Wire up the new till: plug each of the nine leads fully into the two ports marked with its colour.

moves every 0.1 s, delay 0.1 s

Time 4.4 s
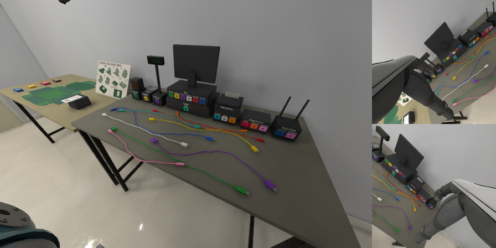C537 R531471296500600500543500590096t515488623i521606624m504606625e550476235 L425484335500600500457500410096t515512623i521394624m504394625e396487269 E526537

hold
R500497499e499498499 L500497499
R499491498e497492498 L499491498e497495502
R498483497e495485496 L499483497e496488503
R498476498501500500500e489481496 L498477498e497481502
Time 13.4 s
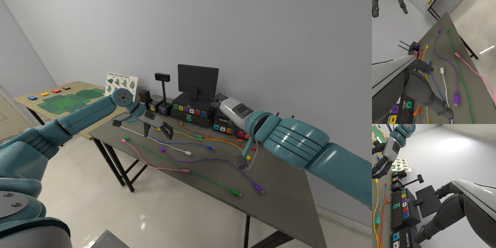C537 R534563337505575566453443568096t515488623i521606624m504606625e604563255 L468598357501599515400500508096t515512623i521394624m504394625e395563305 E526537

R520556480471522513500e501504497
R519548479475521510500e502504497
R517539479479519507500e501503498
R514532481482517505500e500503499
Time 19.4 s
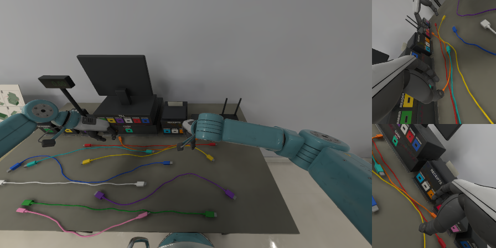C545 R505608333500600506467494594067t515506624i521588626m504588625e585570294 L416608335495599514407500463022t515472624i521435625m504435625e375566255 E500546

R501500505 L502499514
hold
hold
hold
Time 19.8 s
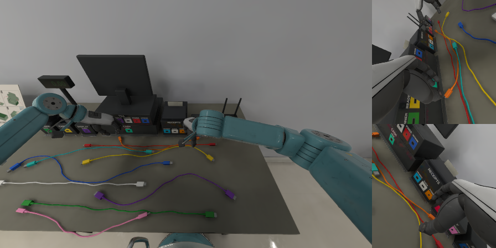C545 R505608335500600506467494594067t515506624i521588626m504588625e585570294 L417608342495599514407500464022t515472624i521435625m504435625e379568261 E500546

hold
R501509502500501500500
R501520504
R501529505500501500500
R500531505500502500500
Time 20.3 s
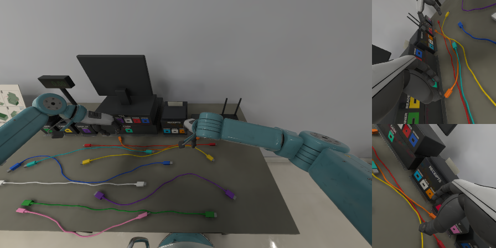C545 R506612336500600506468494595067t515506624i521588626m504588625e585571293 L417608342495599514407500464022t515472624i521435625m504435625e379568261 E500546

R500528503
R500522501e499507497
R500515500
R500509499
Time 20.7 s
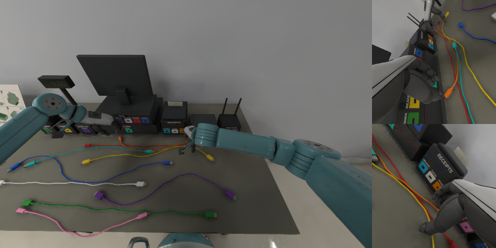C545 R506623337500600506470495595067t515506624i521588626m504588625e584576291 L417608342495599514407500464022t515472624i521435625m504435625e379568261 E500546

R500504489
R500503478
R500503476
R500503480
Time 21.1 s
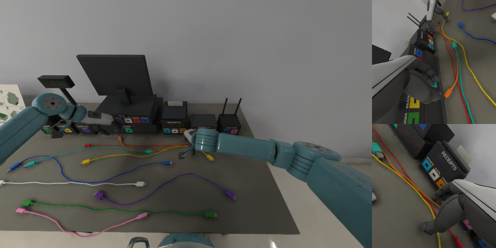C545 R506625333500600506470494595064t515508624i521588626m504588625e585578290 L416608342495599514407500464022t515472624i521435625m504435625e379568261 E500546

R500503488t501497500
Rt501496500
R501503498
Rt501495500
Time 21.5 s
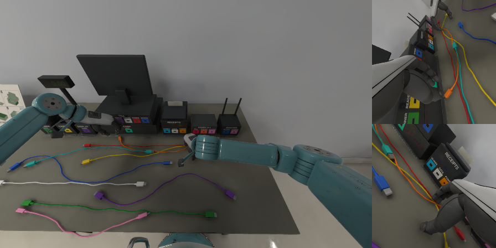C545 R505625328500600506470495595064t515509624i521588626m504588625e586579289 L417608342495599514407500464022t515472624i521435625m504435625e379568261 E500546

hold
R501501499t501501500i500498500m500497500
R502492500500499500500t500509500i500493500m500492500
R503482503500496499500t500512500i500489500m500488500
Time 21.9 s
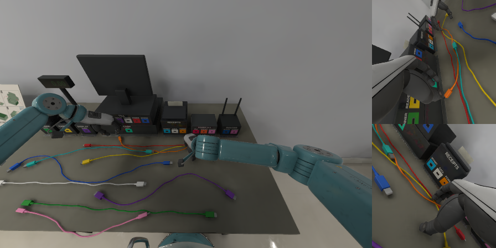C545 R506625328500600505470495595065t515507624i521587626m504587625e586579289 L417608342495599514407500464022t515472624i521435625m504435625e379568261 E500546

R507477510500490499500t500512500i500489500m500488500e512479506
R512479516499485498500t500510500i500488500m500488500
R515482519498482498500t500509500i500488500m500489500
R515485518497482498500t500508500i500494500m500495500
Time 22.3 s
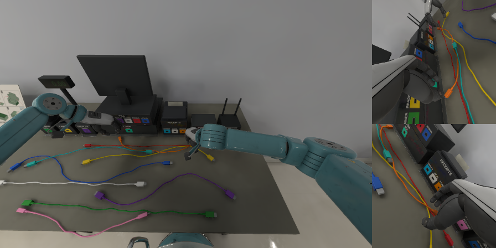C545 R509617332501600505457496590038t515520624i521574626m504573625e590572291 L416608342495599514407500464022t515472624i521435625m504435625e379568261 E500546

R512487516498485499500t500503500i500495500m500496500
R509490512499489499500t500503500
R505495506500494499500t500504499i500494499m500497499
Rt500501500i500499500m500499500
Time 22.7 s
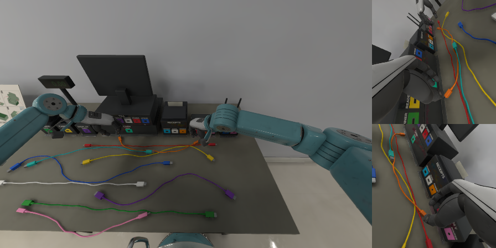C545 R514612338503600502438500579024t515527624i521566626m504566626e596565291 L417608342495599514407500464022t515472624i521435625m504435625e379569261 E500546

Rt500501500
Ri500502500
hold
R500500500
R500503501500502500500t500502500i500498500m500499500 L500505502
R499508504500505498500t501509498i500494499m500497499 L500514507
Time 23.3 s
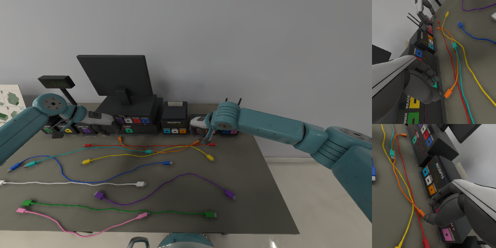C545 R514611339503600503437500578021t515529624i521565625m504565626e596564292 L416608342495599514407500464022t515472624i521435625m504435625e379569261 E500546

R498515506501508497500t500502500i500499500m500499500 L501523510500501500500
R497521507502510497500t500509498i500495499m500496499 L501529512
R498524506502509497500t499497501i500501500m500499500 L500529509
R499524503 L500525505500500500500
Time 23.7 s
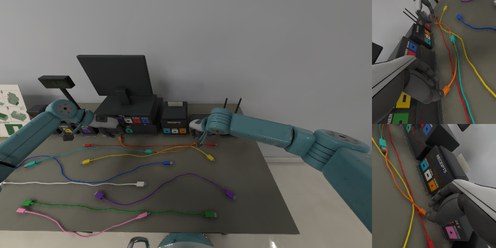C545 R514618341507600504447501585011t516536623i521560625m504562625e592568292 L417618346495599514407500464022t515472624i521435625m504435625e383572264 E500546

R499519501501502500500 L500519502
R500514500 L500513500
R500508500 L500508499
hold
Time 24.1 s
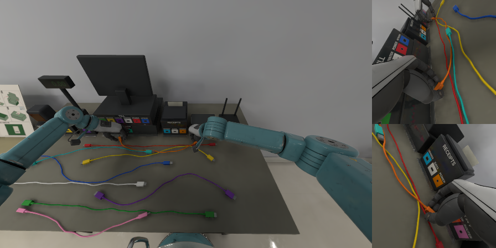C545 R513625342508600505450500587016t515532624i521562625m504562625e590572291 L417625347495599514407500464022t515472624i521435625m504435625e385576265 E500546

hold
L500503500
Rt501499500
Rt501504500i500497500m500496500 Lt500495500i500504500m500505500
L500502500
Ri500497500m500496500 Lm500505500
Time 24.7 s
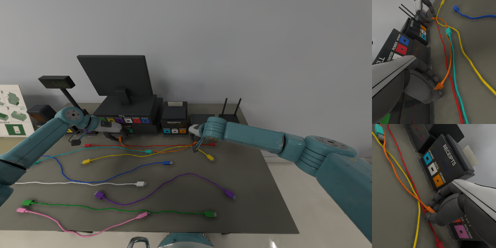C545 R513625342508600505450500587014t514532624i521561625m504560625e589572291 L417625347495599514407501464018t515469624i521436625m504437626e385576265 E500546

Rt501500500i500496500m500495500 L499502500t500496500i500505500m500505500
Lt500496500m500505500
Ri500496500m500495500 Lt500496500i500505500m500506500
Rt501505499i500499499m500499499 Lt500501500i500506500m500501500
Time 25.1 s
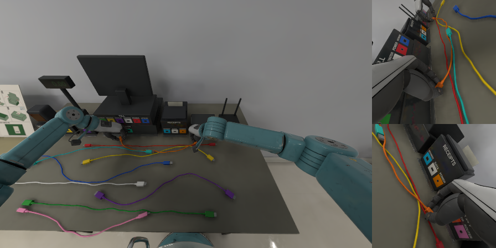C545 R513625342508600505450500587010t514532624i521557625m504556625e589572291 L417625347495599514407501464009t515466625i521440626m504443626e385576265 E500546

Rt502512497i500495498m500497498 Lt500499499i500503499m500502499
R501500500t502519494i499491496m500495497 L499500499t500491497i500505498m500503498
R500496500t502521493i499490496e502494503 L499495499t501483495i500508496m500505497
R499486500500499500500 L501484499t502479493i499511496m500507497
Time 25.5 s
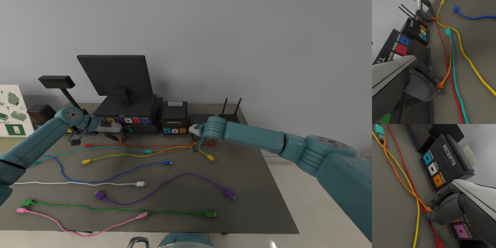C545 R513625342508600504450500587007t515534624i521556625m504555625e590572291 L417625347495599514407500464008t515466624i521442625m504444626e385576265 E500546

R499474497500498500500 L504472496500501500500t502481493
R498466490500494500500 L511465488500504500500
R494463481500489500500 L522465478500506500500
R491465475500485500500 L529467471500508500500
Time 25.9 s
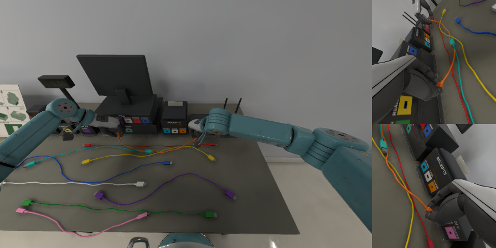C545 R513614339508600505445500583006t515535624i521556625m504555625e591567293 L420613343495599514405500468006t515464624i520442626m504444626e382572264 E500546

R491469472500484500500 L533471467499509500500
R493474474500483500500 L536474468499509500500
R496481480500483500500 L539477470499509499500e498494502
R500487487499483500500 L544484478500509499500
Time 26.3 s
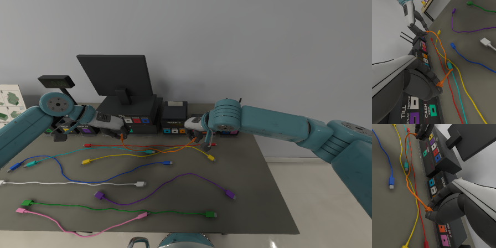C545 R509601328507599508426500568006t515535624i521556625m504555625e595561293 L435601330496599515402500480006t515464624i520441626m504444626e379569261 E500546

R504494492499483500500 L550493487500508499500
R508500498500483500500 L554501498499506500500
R512505503500483500500e513494493 L554508506499505500500
R515510508499484500500 L553512510500504499500t501483494i500512495m501508496
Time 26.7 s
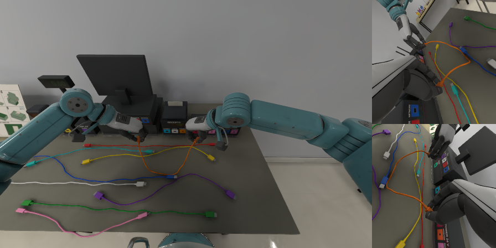C545 R511599325505599509412500547006t515535624i521556625m504555625e599558292 L456599326498599514400500490006t515464624i520442626m504444626e385571268 E500546

R516513511499484500500 L552513511500504499500
R516516512500483500500 L552514512500504500500
R517517514500483500500 L551516513500504500500
R517521517500483501500 L548520516501503499500
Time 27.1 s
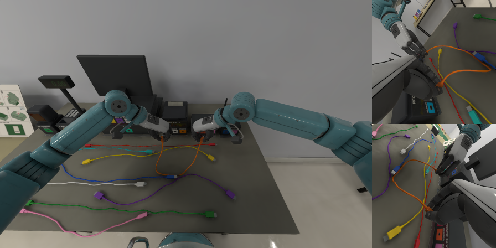C545 R518605330503600509403500524006t515535624i521556625m504555625e604558289 L479605331499599514400500496006t515464624i521442625m504444626e401577281 E500546

R515527521500484501500 L542525520501503499500
R511528523501487500500 L533527523501503500500
R506523524501491499500 L521524524
R503516521501495499500 L511517522
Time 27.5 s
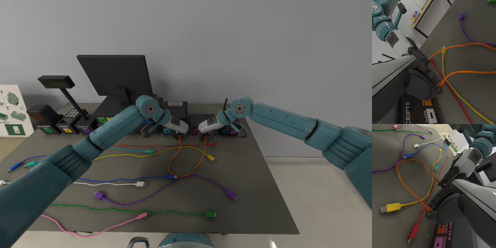C545 R523616339500600509400500504006t515535624i521556625m504555625e601562289 L495615339500599514400500501006t515464624i521442625m504444626e418580288 E500546

R501510517 L504510519
R501505512 L500505513
L499502506
hold
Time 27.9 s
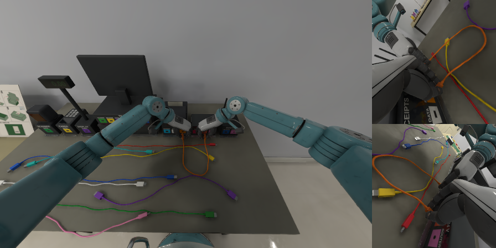C545 R524620346500600509400500501006t515535624i521556625m504555625e596564292 L497619346500599515400500501006t515464624i521442625m504444626e425580291 E500546

hold
hold
hold
R499499502500495500500 L499501502502507499500
R498499504501491499500 L499501504504513499500
